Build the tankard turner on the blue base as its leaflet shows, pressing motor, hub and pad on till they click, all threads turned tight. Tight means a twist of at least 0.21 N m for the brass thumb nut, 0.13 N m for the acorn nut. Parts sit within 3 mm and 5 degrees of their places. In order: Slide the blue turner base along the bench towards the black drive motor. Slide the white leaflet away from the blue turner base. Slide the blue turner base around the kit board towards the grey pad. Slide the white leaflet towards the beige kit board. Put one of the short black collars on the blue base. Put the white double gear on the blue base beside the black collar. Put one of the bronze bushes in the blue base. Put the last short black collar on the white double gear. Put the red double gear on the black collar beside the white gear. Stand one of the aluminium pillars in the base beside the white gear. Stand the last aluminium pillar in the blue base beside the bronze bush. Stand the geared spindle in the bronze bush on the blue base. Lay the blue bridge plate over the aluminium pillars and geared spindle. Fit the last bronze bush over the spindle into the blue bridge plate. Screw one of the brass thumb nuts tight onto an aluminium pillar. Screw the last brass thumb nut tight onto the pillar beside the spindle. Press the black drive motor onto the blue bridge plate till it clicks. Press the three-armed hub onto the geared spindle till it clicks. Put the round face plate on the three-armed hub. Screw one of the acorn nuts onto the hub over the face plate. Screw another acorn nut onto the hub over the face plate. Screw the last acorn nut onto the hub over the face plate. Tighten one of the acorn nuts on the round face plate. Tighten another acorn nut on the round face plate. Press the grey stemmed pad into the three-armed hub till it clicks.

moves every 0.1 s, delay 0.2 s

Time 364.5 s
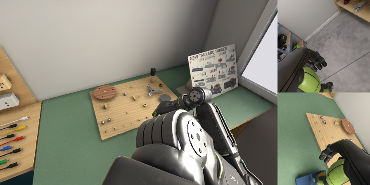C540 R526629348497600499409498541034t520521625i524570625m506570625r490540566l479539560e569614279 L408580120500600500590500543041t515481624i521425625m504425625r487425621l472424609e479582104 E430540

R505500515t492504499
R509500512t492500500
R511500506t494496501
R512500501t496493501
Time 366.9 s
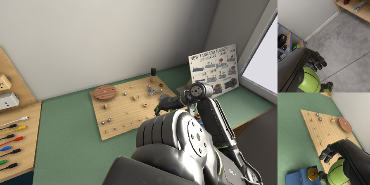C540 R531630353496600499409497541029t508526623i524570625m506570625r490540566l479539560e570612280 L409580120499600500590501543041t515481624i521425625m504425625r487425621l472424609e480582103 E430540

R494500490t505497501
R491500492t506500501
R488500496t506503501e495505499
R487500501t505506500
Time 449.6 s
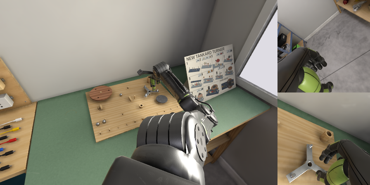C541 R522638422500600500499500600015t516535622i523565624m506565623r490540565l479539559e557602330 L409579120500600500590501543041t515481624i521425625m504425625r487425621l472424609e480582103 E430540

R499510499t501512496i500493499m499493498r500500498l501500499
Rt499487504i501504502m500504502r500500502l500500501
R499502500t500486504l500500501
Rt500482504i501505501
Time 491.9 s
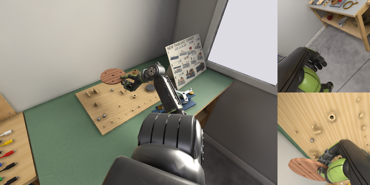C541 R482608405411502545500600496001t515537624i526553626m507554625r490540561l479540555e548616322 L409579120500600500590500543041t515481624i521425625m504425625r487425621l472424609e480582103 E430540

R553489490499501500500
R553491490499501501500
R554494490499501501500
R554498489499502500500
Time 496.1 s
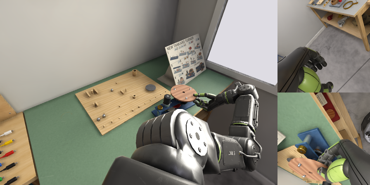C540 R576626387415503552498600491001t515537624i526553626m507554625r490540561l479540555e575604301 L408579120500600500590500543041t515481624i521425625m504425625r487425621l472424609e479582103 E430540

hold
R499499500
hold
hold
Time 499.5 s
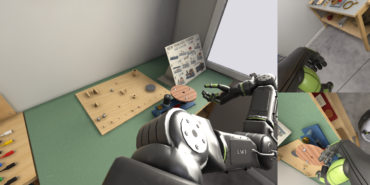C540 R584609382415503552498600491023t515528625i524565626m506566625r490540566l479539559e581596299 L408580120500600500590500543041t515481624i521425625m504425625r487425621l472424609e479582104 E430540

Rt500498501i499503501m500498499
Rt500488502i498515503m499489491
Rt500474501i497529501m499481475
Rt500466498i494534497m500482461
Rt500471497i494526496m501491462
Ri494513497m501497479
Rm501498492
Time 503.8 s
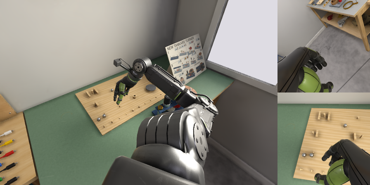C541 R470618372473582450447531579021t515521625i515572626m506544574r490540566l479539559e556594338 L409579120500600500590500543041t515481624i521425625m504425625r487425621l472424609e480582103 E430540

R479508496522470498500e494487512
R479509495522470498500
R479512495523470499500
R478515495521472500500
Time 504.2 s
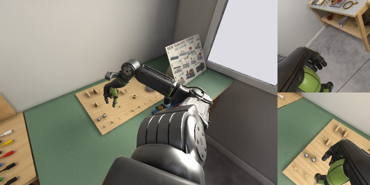C541 R461622372494596473417510554021t515521625i515572626m506544574r490540566l479539559e552589344 L409580120500600500590500543041t515481624i521425625m504425625r487425621l472424609e480582103 E430540

R479522496515481500500
R483527498509490500500
R490524499
R497517500500499501500
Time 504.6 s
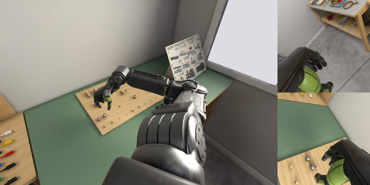C540 R453631371500600499403501523021t515522625i515572626m506544574r490540566l479539559e548586348 L409580120500600500590500543041t515481624i521425625m504425625r487425621l472424609e480582103 E430540

R500509500
hold
hold
hold
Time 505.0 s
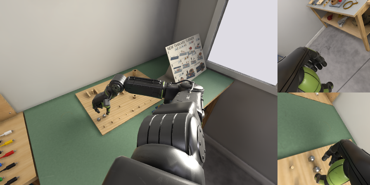C541 R451637371500600500402500521021t515522625i515572626m506544574r490540566l479539559e548587347 L409580120500600500590500543041t515481624i521425625m504425625r487425621l472424609e480582103 E430540

hold
hold
R500500500
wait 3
R501499501
R501498503501501500500e499511495
R501498504e496526488
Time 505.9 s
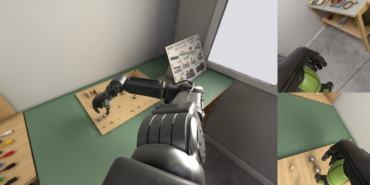C541 R451637371500600500402500521021t515522625i515572626m506544574r490540566l479539559e548587347 L409580120500600500590500543041t515481624i521425625m504425625r487425621l472424609e480582103 E430540

R501499503501500500500e492536483
R500500500e488539481
R498500498e484536482
R497500497499500500500e484528485
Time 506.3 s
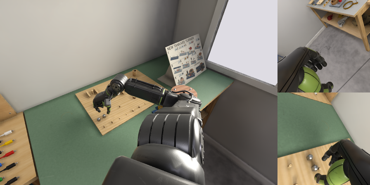C541 R452637372499600501402499522021t515522625i515572626m506544574r490540566l479539559e545601341 L409580120500600500590500543041t515481624i521425625m504425625r487425621l472424609e480582103 E430540

R498500498e490515491
R499500499e496506496
hold
hold
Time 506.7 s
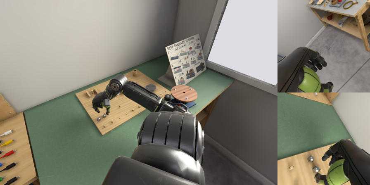C540 R451637371499600500402499522021t515522625i515572626m506544574r490540566l479539559e540609336 L409580120500600500590500543041t515481624i521425625m504425625r487425621l472424609e480582103 E430540

Rt500503500i500498500
R500501500500496500500t500507499i500494499
R500504501500491500500t501519496i502483496m500500498r500500498l500500498
R500505501500489499500t501509498i501492498m500500499r500500499l501500500
R500505501499488499500t501516495i502484495m500500497r500500497l500500498
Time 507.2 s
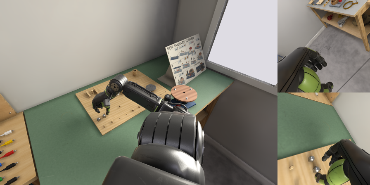C540 R451638371499600500402499518015t515526624i515569625m506544574r490540566l479539559e540608337 L409580120500600500590500543041t515481624i521425625m504425625r487425621l472424609e480582103 E430540

R500505501499487500500t499491502i498508502m500500502r500500501l500500501
R500505501500489500500i499509503m500500502l500500501
R500505501500493500500t499487503
R500505501500495500500
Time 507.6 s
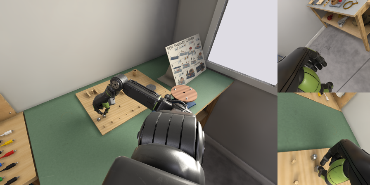C541 R451640371500600500400500499002t515535622i516560623m506543573r490540565l478539558e539606339 L409580120500600500590500543041t515481624i521425625m504425625r487425621l472424609e480582103 E430540

R500506500500495500500
R500506500500496500500
R500505500500498500500
R500505500
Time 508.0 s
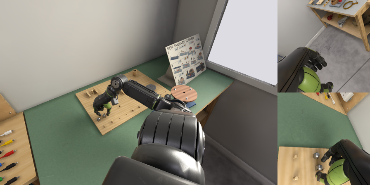C541 R451643371500600500400500491015t515526624i516567626m506544574r490540566l479539559e538606339 L409580120500600500590500543041t515481624i521425625m504425625r487425621l472424609e480582103 E430540

R500505500
R500505500
R500499500i499501500
hold
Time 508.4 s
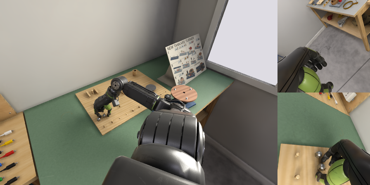C540 R451645371500600500400500490015t515526624i516567626m506544574r490540566l479539559e538607339 L409580120500600500590500543041t515481624i521425625m504425625r487425621l472424609e480582103 E430540

hold
hold
hold
hold
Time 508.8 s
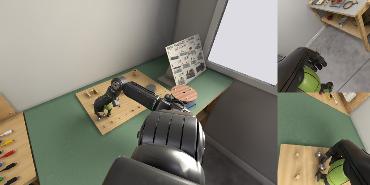C541 R451645371500600500400500490015t515526624i515568626m506544574r490540566l479539559e538607339 L409580120500600500590500543041t515481624i521425625m504425625r487425621l472424609e480582103 E430540

Rt500504500i500495500
R500498501i500494500
Rt500504500
R500499500t500504500i501494500
Ri501494500
Rt500503500i501494500
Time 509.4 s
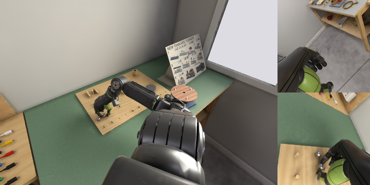C541 R451644371500600500400500490008t515530624i515562626m506544574r490540566l479539559e538606339 L409580120500600500590500543041t515481624i521425625m504425625r487425621l472424609e480582103 E430540

Ri500496499
Rt501509497i501491496m500500498r500500498l500500498
Rt502515495i503485494m500500497r500500497l501500497
Rt502517494i503484493
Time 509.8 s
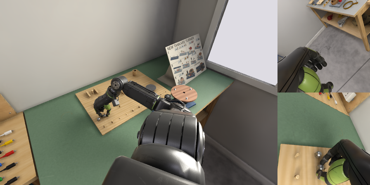C540 R451644371500600500400500490006t515530625i516559626m506544574r490540566l479539559e538606339 L409580120500600500590500543041t515481624i521425625m504425625r487425621l472424609e480582103 E430540

R500498500t502517494i503484494m500500497r500500497l501501497
R500490500m500500497r500500497
R502481501m500500497l500500498
R517476505500503500500t502516495m500500497r500500497l500500498
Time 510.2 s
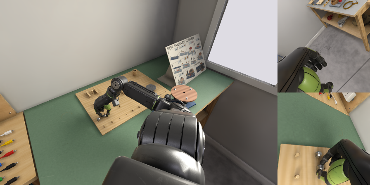C541 R452644371500600500400500490004t515532624i517558625m506544571r490540562l479540556e539606339 L409580120500600500590500543041t515481624i521425625m504425625r487425621l472424609e480582103 E430540

R534477510500507500500
R546481513500510500500m500500497r500501497l500501498
R551484514500512500500
R553485515499512499500m500500497l500501498
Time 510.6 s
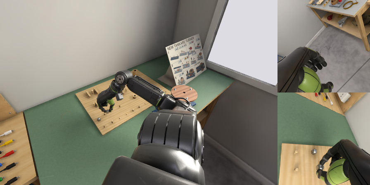C541 R462634374500600500400500497004t515532624i517558625m506544567r490540559l479540553e547604337 L409580120500600500590500543041t515481624i521425625m504425625r487425621l472424609e480582103 E430540

R553485515499512499500m500500497r500501498
R553485516500512499500
R552486515500512499500
R553486515500512499500m500501499r499502499l500501499
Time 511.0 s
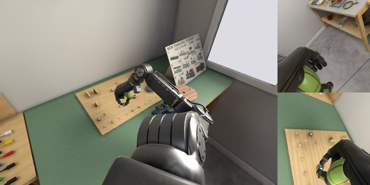C541 R484628381500600500401500515004t515532624i517558625m507544564r490541557l478541551e557604329 L409579120500600500590500543041t515481624i521425625m504425625r487425621l472424609e480582103 E430540

R554485516500512499500
R553485516500512499500
R553486516500512499500
R552486516500512499500
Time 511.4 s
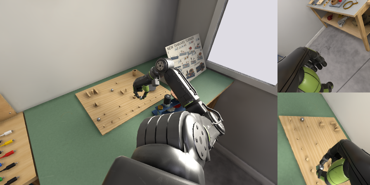C540 R507621388500600500406500533004t515532624i517558625m507545563r490543556l478542550e564603323 L409579120500600500590501543041t515481624i521425625m504425625r487425621l472424609e480582103 E430540

R552486516499513500500
R553485516500513500500
R552485516500512499500
R549486515500511499500
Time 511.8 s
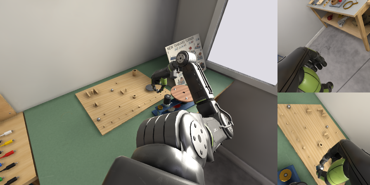C540 R530615394499600499413499550004t515532624i517558625m507545563r490543556l478542550e568600321 L409579120499600500590501543041t515481624i521425625m504425625r487425621l472424609e480582103 E430540

R542489513500510499500t503516495
R527499508500506499500
R512507504500503499500
R503508501
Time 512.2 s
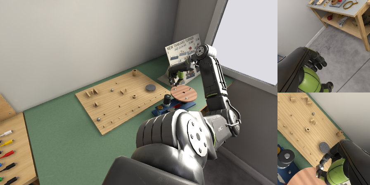C541 R550610400499600500422500563005t516532624i517558625m507545563r490543555l478542550e570595322 L408579120499600500590501543041t515481624i521425625m504425625r487425621l472424609e479582103 E430540

hold
hold
R499499500
hold
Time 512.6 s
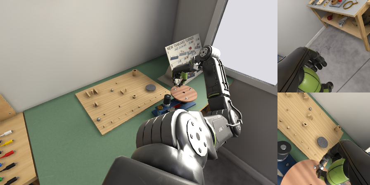C541 R552613401500600500423500564005t516532624i517558625m507545563r490543556l478542550e570596322 L408579120500600500590500543041t515481624i521425625m504425625r487425621l472424609e479582103 E430540

R498501501
R497503502
R496504502
R496504502
R497504502
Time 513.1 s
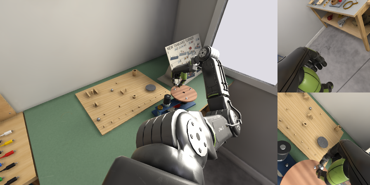C541 R552614401500600499423500564005t516532624i517558625m507545563r490543556l478542550e570596322 L408579120500600500590501543041t515481624i521425625m504425625r487425621l472424609e479582103 E430540

R498504502
R498504501
R498505501
R498505501
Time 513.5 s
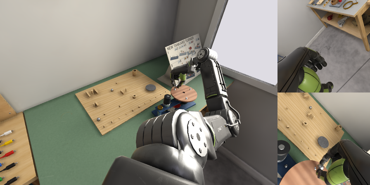C541 R551617402500600499423500564005t516532624i517558625m507545563r490543556l478542550e569597322 L409579120500600500590501543041t515481624i521425625m504425625r487425621l472424609e479582103 E430540

R498505500
R499505500
R499505500
R499499500
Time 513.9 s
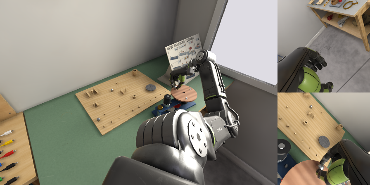C540 R551619402500600500423500564005t516532624i517558625m507545563r490543556l478542550e569598322 L409579120500600500590501543041t515481624i521425625m504425625r487425621l472424609e479582103 E430540

hold
hold
hold
hold
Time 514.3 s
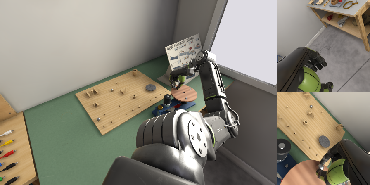C541 R551619402500600499423500564004t516532624i517558625m507545563r490543556l478542550e569598322 L409579120500600500590501543041t515481624i521425625m504425625r487425621l472424609e479582103 E430540

hold
R498500496500503501500
R496500492500506501500
R495499487501509500500
R495500483500511500500t504516495
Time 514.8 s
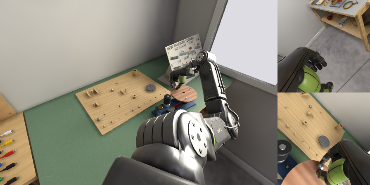C541 R550619401499600500426500567004t515532624i517558625m507545563r490543556l478542550e569599320 L409579120500600500590501543041t515481624i521425625m504425625r487425621l472424609e479582103 E430540

R497500480500513500500
R500500479500514500500
R505500479500514500500
R508500480500514500500
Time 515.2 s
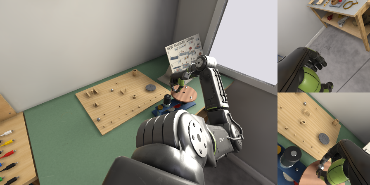C540 R549619393500600500440500580004t516532624i517558625m507545563r490543556l478542550e570605310 L409579120500600500590501543041t515481624i521425625m504425625r487425621l472424609e479582103 E430540

R511500483500514500500
R514499486500514500500
R517499488499512500500
R519500491499508500500
